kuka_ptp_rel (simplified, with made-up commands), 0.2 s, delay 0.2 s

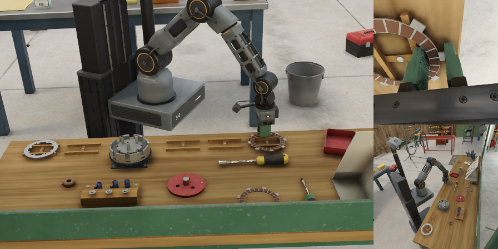R joints 1 39 105 0 36 -34, 513 -5 823, 0 0 -100, -54 84 0, 25. Torso joints 474. Base. Camera 1025 -1490 1740, -43 76 -49, 88 47 -4

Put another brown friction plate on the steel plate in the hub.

PTP_REL {A1 0.19, A2 -3.17, A3 0.70, A4 -0.01, A5 2.51, A6 0.98}
GRIP(0.0)
